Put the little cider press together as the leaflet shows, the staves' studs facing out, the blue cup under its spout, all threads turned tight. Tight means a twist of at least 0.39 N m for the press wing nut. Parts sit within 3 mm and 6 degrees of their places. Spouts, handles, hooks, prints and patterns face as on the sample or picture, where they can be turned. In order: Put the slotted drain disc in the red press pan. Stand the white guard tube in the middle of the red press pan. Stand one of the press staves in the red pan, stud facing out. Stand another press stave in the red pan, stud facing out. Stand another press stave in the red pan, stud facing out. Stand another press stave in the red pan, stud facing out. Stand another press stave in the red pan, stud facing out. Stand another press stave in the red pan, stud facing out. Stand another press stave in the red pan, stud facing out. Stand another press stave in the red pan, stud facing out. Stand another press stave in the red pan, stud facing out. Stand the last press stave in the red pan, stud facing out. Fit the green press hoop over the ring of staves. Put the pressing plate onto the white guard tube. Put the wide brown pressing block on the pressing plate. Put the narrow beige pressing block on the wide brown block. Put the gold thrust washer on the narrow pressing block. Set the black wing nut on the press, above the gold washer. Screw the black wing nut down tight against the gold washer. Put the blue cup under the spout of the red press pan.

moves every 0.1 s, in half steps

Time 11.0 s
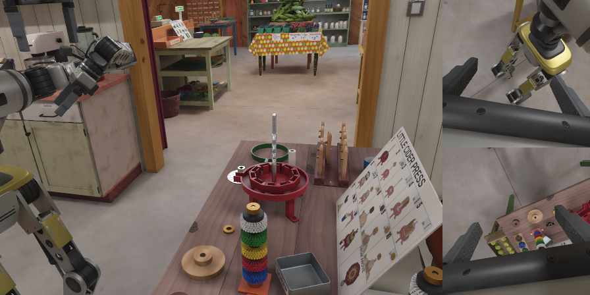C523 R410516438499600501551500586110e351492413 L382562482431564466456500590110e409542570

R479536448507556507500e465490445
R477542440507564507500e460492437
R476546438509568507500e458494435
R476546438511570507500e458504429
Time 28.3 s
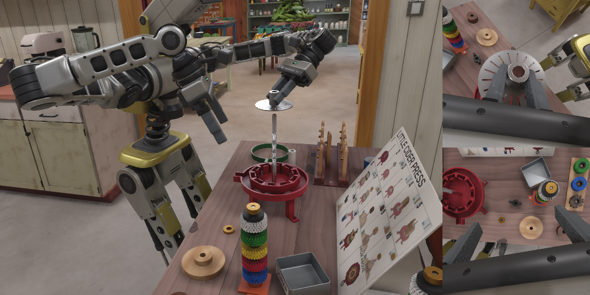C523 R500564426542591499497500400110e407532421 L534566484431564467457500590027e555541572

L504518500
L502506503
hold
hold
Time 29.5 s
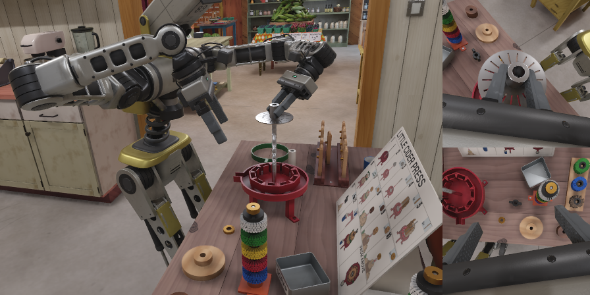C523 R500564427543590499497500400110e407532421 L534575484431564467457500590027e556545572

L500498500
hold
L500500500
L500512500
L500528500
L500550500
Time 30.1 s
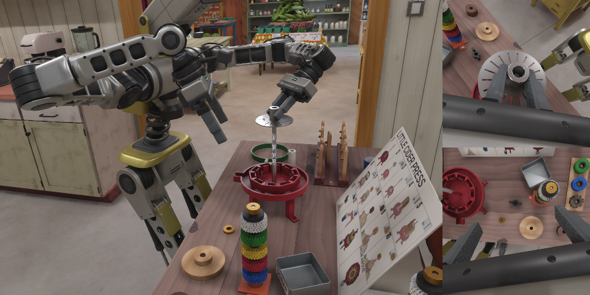C523 R500564427543590499497500400110e407532421 L534578484431564467457500590027e556547572

L500568500
L500580500
L500582500e500536496
L500582500e498534494
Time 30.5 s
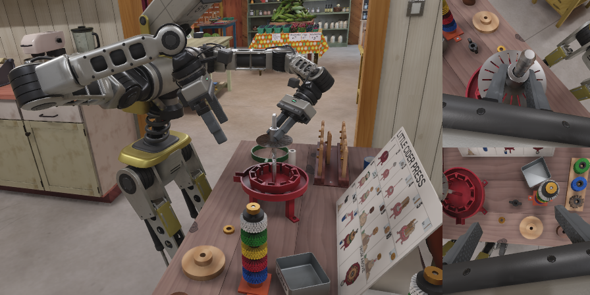C523 R500564427543590499497500400110e407532421 L534593484431564467457500590027e556555572

L500582500
L500582500
L500578500
L500580500
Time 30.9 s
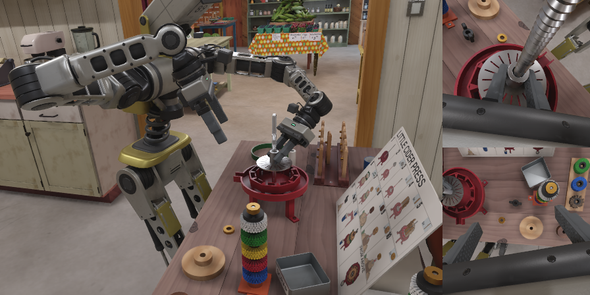C523 R500564427543590499497500400110e407532421 L534613484431564467457500590027e555564571

L500574500
L500556500
L500536500
L500518500
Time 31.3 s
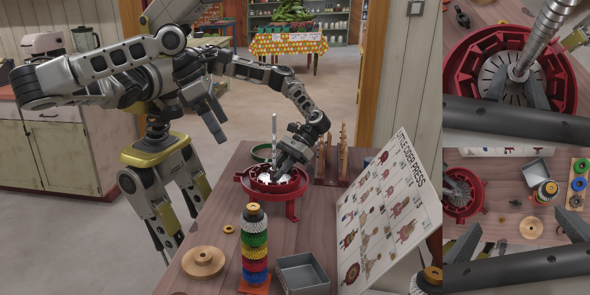C523 R500564427543590499497500400110e407532421 L534627484431564467457500590027e553571569

L500508500
hold
L500502500500500500517
hold
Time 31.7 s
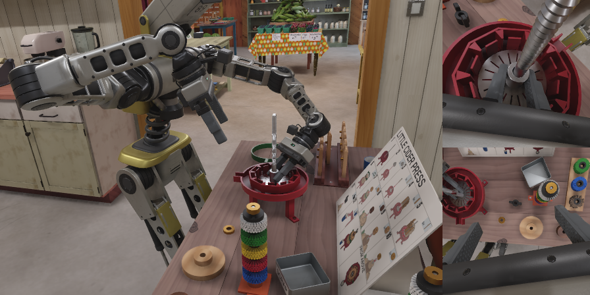C523 R500564427543590499497500400110e407532421 L534628484431564467457500590027e553572569

hold
hold
L501498502
L509492503
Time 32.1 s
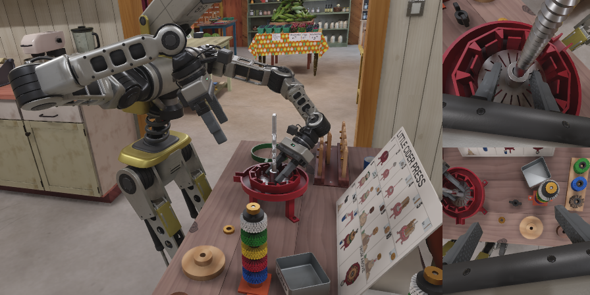C523 R500564427543590499497500400110e407532421 L534628484431564467457500590044e553572569

L521482510
L533468522500498500500
L543458537500494500506e515470538
L544460564500484500500e519464581
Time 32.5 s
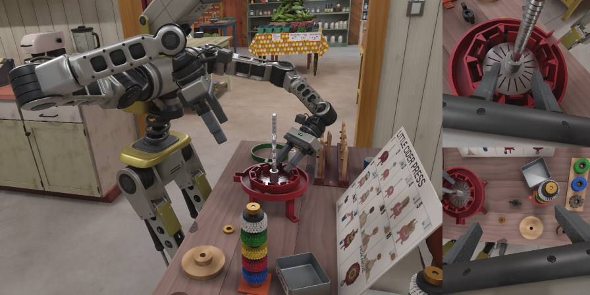C523 R500564426543590499497500400110e407532421 L542620490432564464453500589050e555568574

L542468590502474499500e513472620
L538486606502468499500e499482639
L535504613502468499500e484488637
L533518614502468499500e471492628
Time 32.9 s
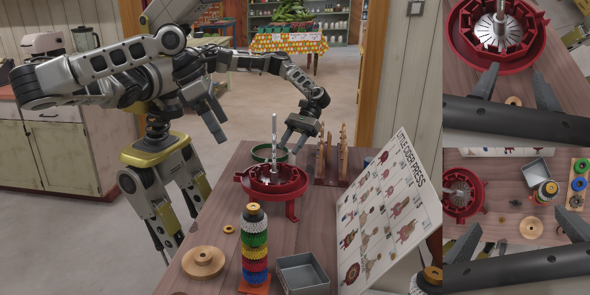C523 R500564427543590499497500400110e407532421 L550618514443565450434500575050e555563602

L534526611502466499500e462492618
L536528610502466499500
L535528609502468499500
L529528596502472499500
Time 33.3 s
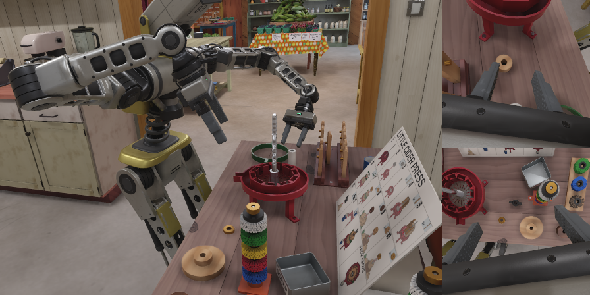C523 R500564427543590499497500400110e407532421 L558625538459567438417500555050e545562627

L523526576500478500500
L516526547500486500500
L509524521
L503516508
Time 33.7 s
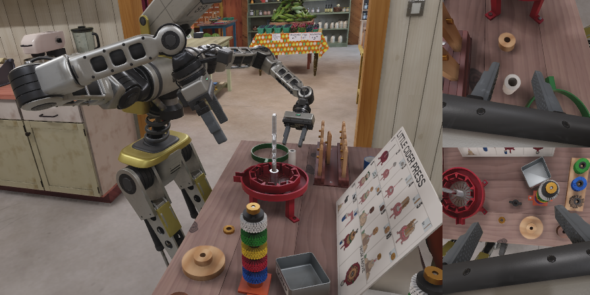C523 R500564427543590499497500400110e407532421 L560630547464567434412500548050e540562634

hold
hold
hold
L499524498
L499546498501498502500
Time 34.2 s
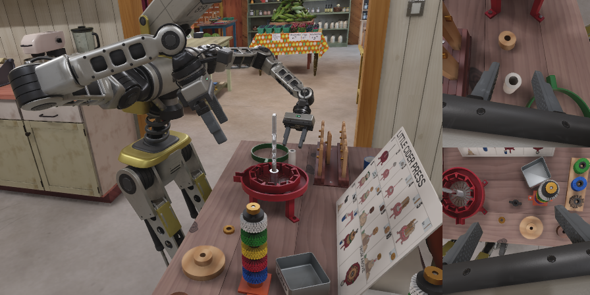C523 R500564427543590499497500400110e407532421 L560632547464567435412500548050e540562633

L500554500
L500550500500500500500
L500532500
L502512499500500500471
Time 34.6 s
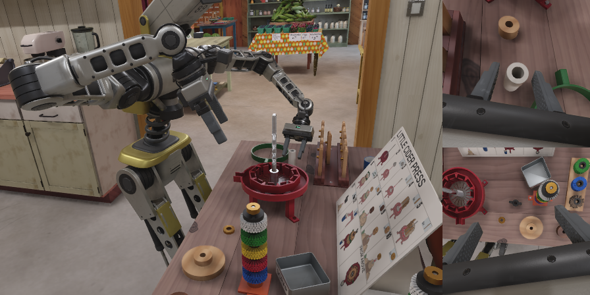C523 R500564427543590499497500400110e407532421 L560642547464567435412499548050e542567630

hold
L500500500
hold
hold
L500500500502500499493
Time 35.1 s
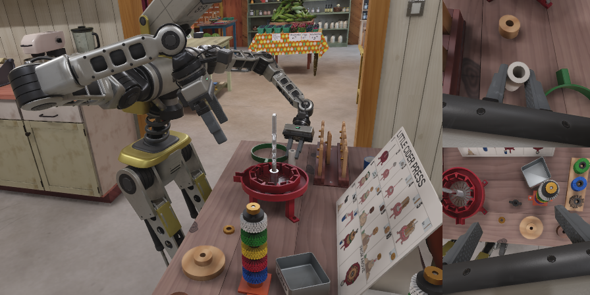C523 R500564427543590499497500400110e407532421 L560642547464567435412499548027e542567630

L500498500502500499504
L500488500
L499474498
L494454487e498478508
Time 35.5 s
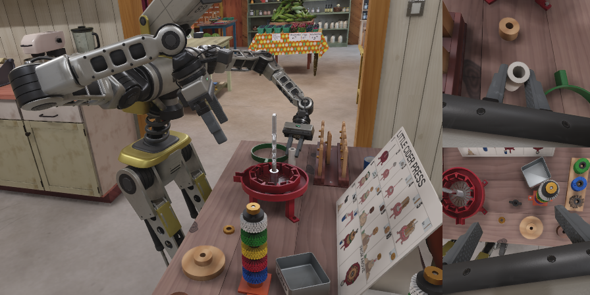C523 R500564427543590499497500400110e407532421 L560640547464567435412500548027e541566631

L490438473e498474508
L484424458e502472503
L479412445498500501500
L475406440
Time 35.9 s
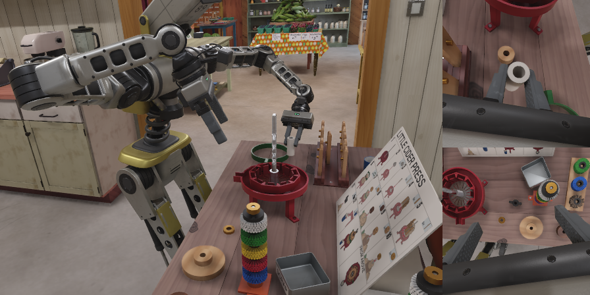C523 R500564427543590499497500400110e407532421 L557623538465567435412500547027e542560631

L474404438
L476406437
L475406435
L474408434
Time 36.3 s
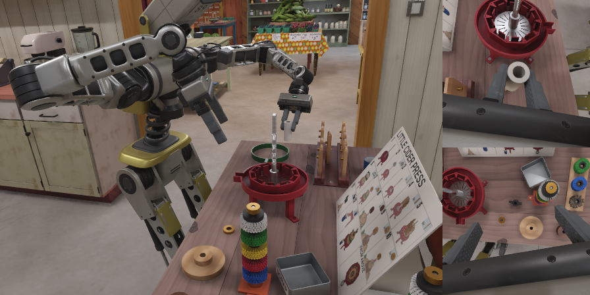C523 R500564427543590499497500400110e407532421 L551602524464567435412500548027e546555627

Re500500500 L473410432e527464454
L470412429
L471414426
L472418423
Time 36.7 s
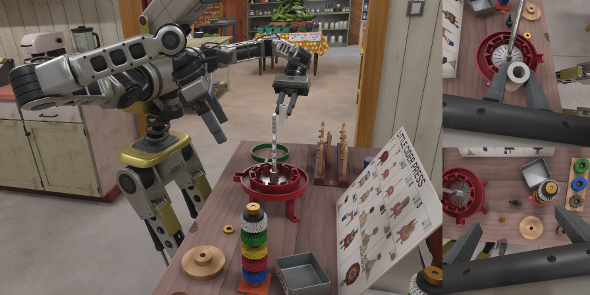C523 R500564427543590499497500400110e407532421 L546585511464567435412499548027e552547615

L469420420
L468424421
L469426422
L473440432e503456431
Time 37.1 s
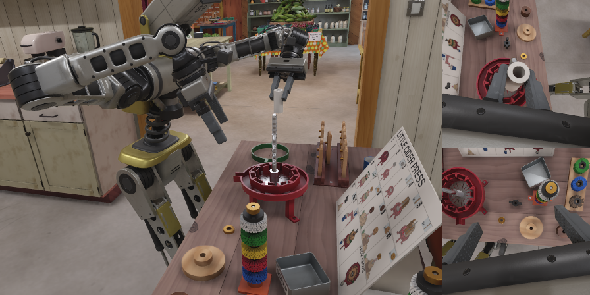C523 R500564427543590499497500400110e407532421 L539568493464567435412499548027e555538598

L479458445
L488488467
L495512489
L500514500
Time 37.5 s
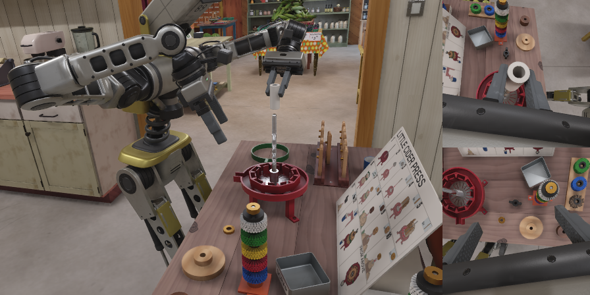C523 R500564427543590499497500400110e407532421 L535562483464567435412499548027e555534590

L501506502
hold
hold
L501508502
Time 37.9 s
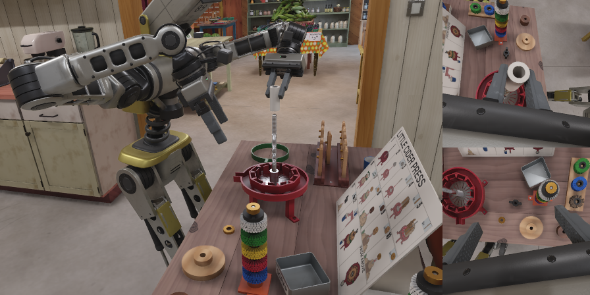C523 R500564427543590499497500400110e407532421 L535563483464567435412500548027e555534591

L501516502
L500520500
L500520500
L500518500
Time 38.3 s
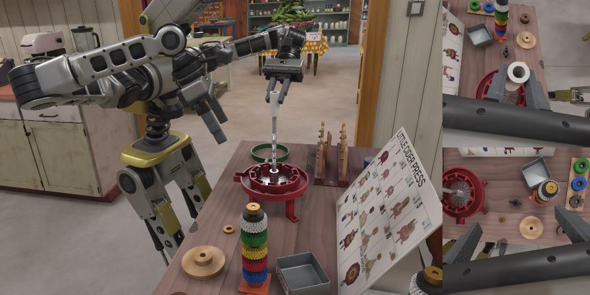C523 R500564427543590499497500400110e407532421 L535567483464566435412499548027e556536591

L501518502
hold
L503502501
L503500501501500497500
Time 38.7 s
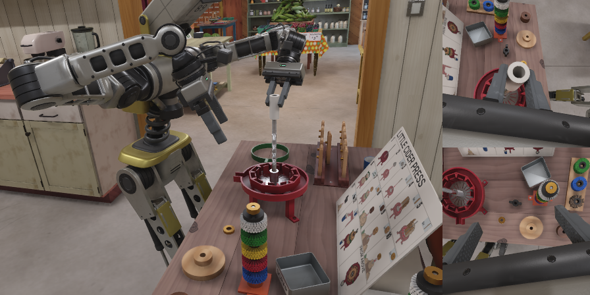C523 R500564427543590499497500400110e407532421 L535569483464566435412499548027e556537591

hold
hold
L503512501
L503528501
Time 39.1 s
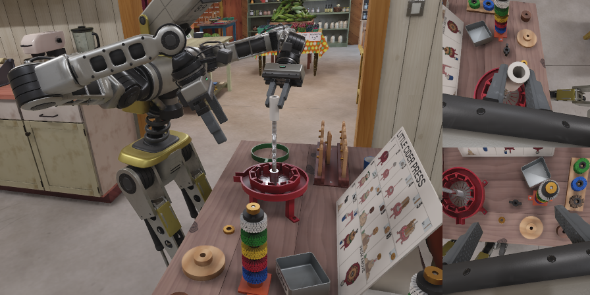C523 R500564427543590499497500400110e407532421 L535570483464567435412500548027e556538591

L503550501
L503570501
L503580501
L503584501e503532498
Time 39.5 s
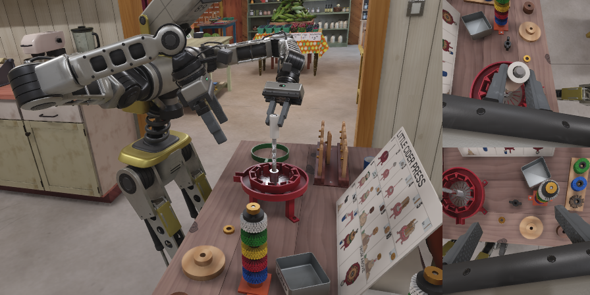C523 R500564427543590499497500400110e407532421 L535586483464567435412500548027e557544591

L503586501e503532493
L503584501e502532496
L501580502
L503576501
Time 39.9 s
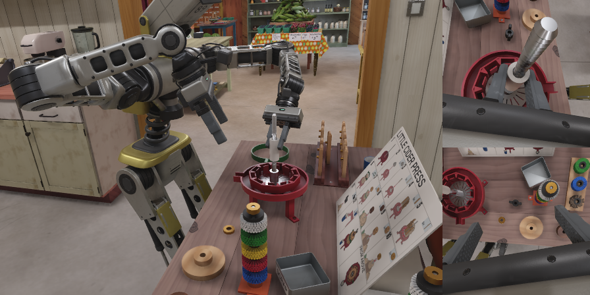C523 R500564427543590499497500400110e407533421 L535604483464567435412500548027e558552590

L503558501
L501538502
L503520501
L503510501
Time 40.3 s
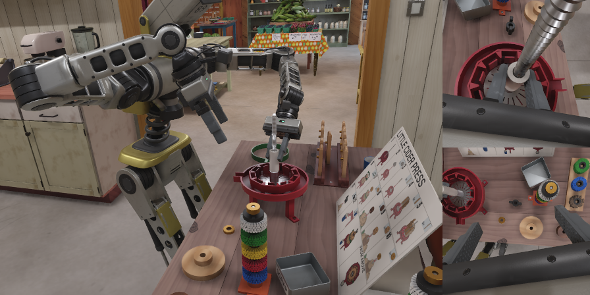C523 R500564427543590499497500400110e407532421 L535611483464567435412500548027e558557589

L503504501
L503502501500500500518
hold
L501502502
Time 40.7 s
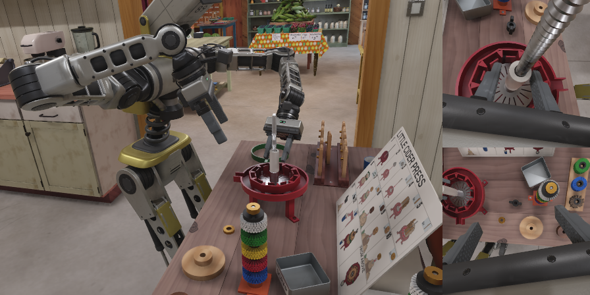C523 R500564427543590499497500400110e407532421 L535612483464567434412500548045e558557589

hold
hold
L504492507
L511482517
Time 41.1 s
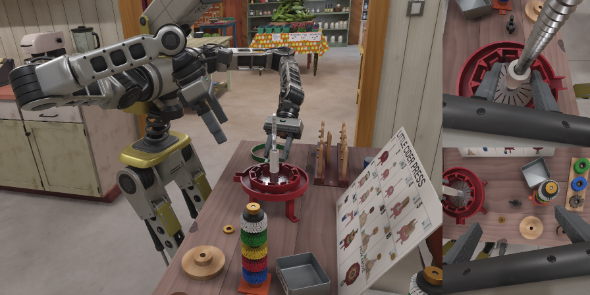C523 R500564427543590499497500400110e407532421 L535611484464567435412500548045e558557590

L521470532502500499500
L531466544503498498495
L556480554511494495500
L581498562519488492496
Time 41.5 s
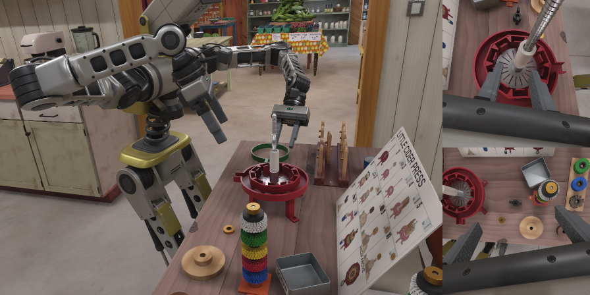C523 R500564427543590499497500400110e407532421 L546605495469572438410500545036e557553599

L597510566524486489500e493474530
L601518568526486488493e494472520
L600520566526484488500e495478515
L596520564527484490500
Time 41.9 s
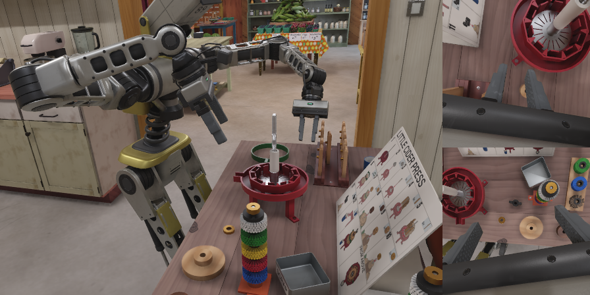C523 R500564427543590499497500400110e407533421 L565609508480583448406500535029e555548604

L584518555523486492500
L566520543518490495500
L541522526511494495500
L518524512505498497500
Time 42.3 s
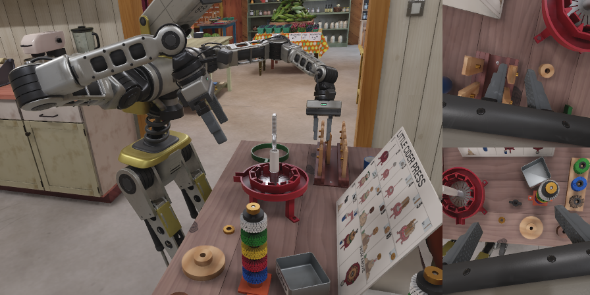C523 R500564427543590499497500400110e407532421 L580614518488590459404500527029e555548604

L505514504502498499500
hold
hold
L500500500
L500504500
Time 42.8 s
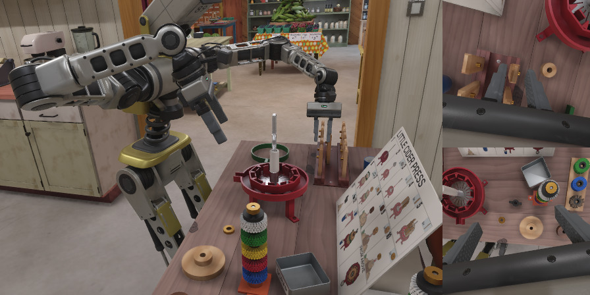C523 R500564427543590499497500400110e407532421 L580615518489591459404500527029e556549604

L500520500
L500536500
L500542500
L500538500500502500500
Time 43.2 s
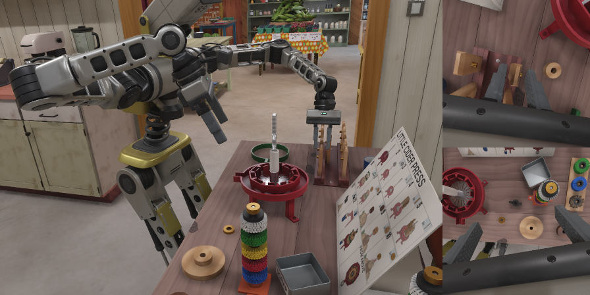C523 R500564427543590499497500400110e407532421 L580622518488591459404500527029e556551603

L499524498
L499510498500500500480
L500502500
hold
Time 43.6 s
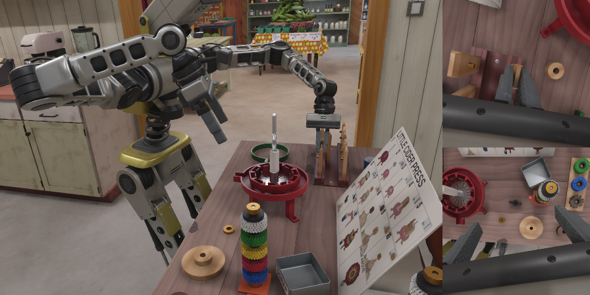C523 R500564427543590499497500400110e407532421 L580625518488591459404500527011e556553602

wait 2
L500500500500500500497
L500498500
L500488500
L500472500
L497452495500496500500
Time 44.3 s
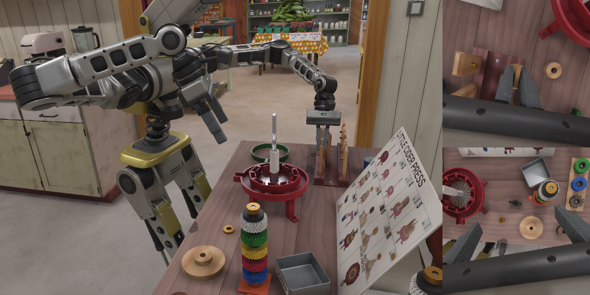C523 R500564427543590499497500400110e407532421 L580620518489591459404500527011e556552603

L491436487500490500500
L478432459500472500500e500454488
L463436431500454500500
L452438419500444500500
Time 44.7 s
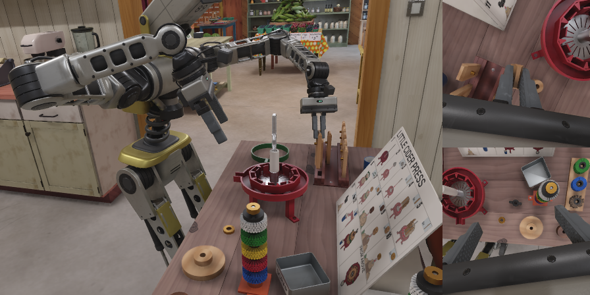C523 R500564427543590499497500400110e407532421 L574606507499591458400500502011e556543600

L451438417501440502500
L451436417501440502500
L449436418500440500500
L448438419500438500500e470430403
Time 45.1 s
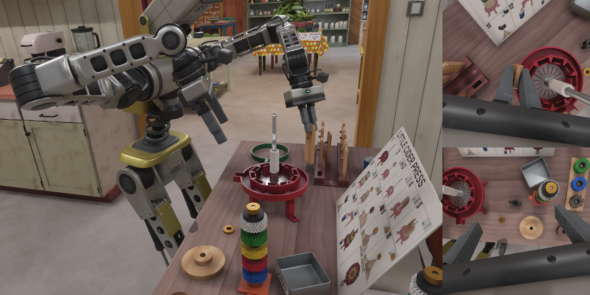C523 R500564427542591499497500400110e407532421 L563592489518591462409500458011e554529583

L446442421498436501500e459436393
L438452423498434501500e447446389
L428468432500434500500
L417496449500436500500
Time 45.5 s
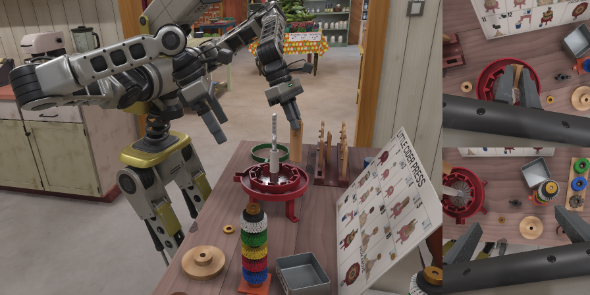C523 R500564427542591499497500400110e407532421 L548583473534591475440501420011e543516559

L411522462497438499500
L423538476497448499500
L441542486500462500500
L466540496500480500500
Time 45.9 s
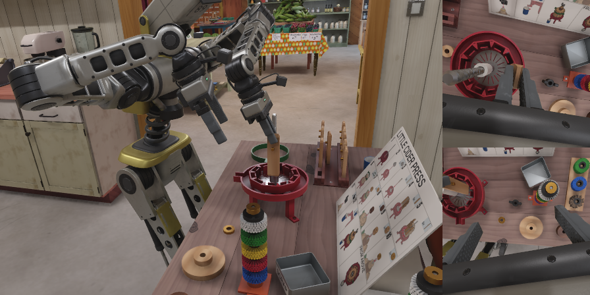C523 R500564427543590499497500400110e407532421 L533591469541591488471501404011e531516541

L487530499498492501500
L497516499
L500506500
hold
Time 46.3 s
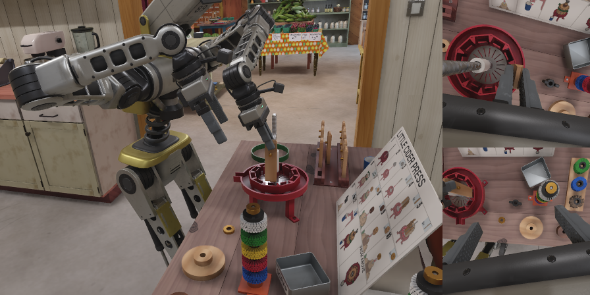C523 R500564427543590499497500400110e407532421 L532595469541591488473500404011e530518539

hold
L501504502
L499510503
L499514503
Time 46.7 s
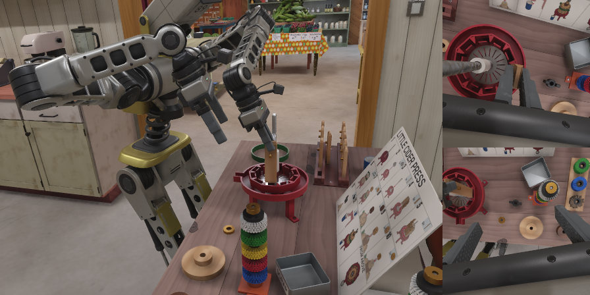C523 R500564427543590499497500400110e407532421 L532596469541591488473500404011e530519539

L500516500
L500516500
L500514500
hold
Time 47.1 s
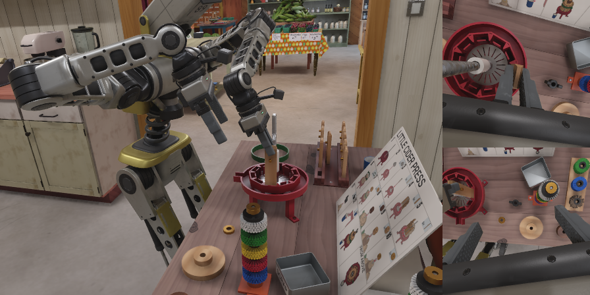C523 R500564427543590499497500400110e407532421 L532599469540591488473500404011e530520538

hold
hold
L500510500
L500518500
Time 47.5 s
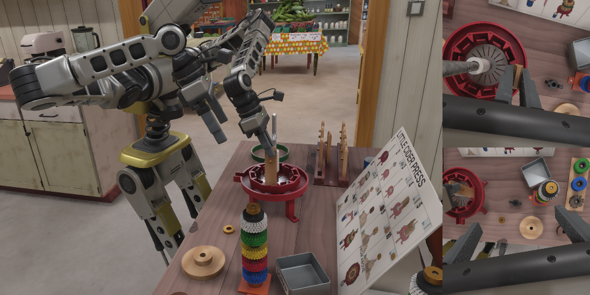C523 R500564427543590499497500400110e407532421 L532601469541591488473500404011e530521538

L500522500
L500522500
L500516500
L500508500
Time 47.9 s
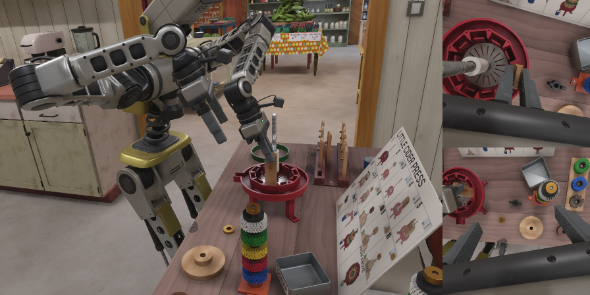C523 R500564427543590499497500400110e407532421 L532605469540591488473500404011e531523537

L500504500502500499500
L500502500502500499513
hold
L498498501
